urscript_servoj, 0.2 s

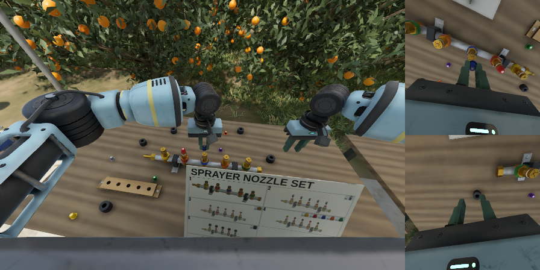R joints 120 60 -108 104 94 -81 43, 471 -341 166, 0 0 -100, 0 100 0, 34. L joints 108 10 -93 84 90 -87 75, 484 -7 163, 0 0 -100, -1 100 0, 14. Torso joints 471. Base. Camera 150 0 572, 69 0 -72, 0 -100 0
servoj([2.0860, 1.0480, -1.8829, 1.8195, 1.6354, -1.4141, 0.7490]) # right
rq_move(177) # right
servoj([1.8822, 0.1728, -1.6289, 1.4709, 1.5722, -1.5138, 1.3082]) # left
rq_move(223) # left
set_torso([0.471])
set_base([0.000, 0.000, 0.0000])

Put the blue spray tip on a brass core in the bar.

servoj([1.8757, 0.1689, -1.6323, 1.4737, 1.5653, -1.5079, 1.3039]) # left
rq_move(255) # left
set_base([0.000, 0.000, 0.0001])
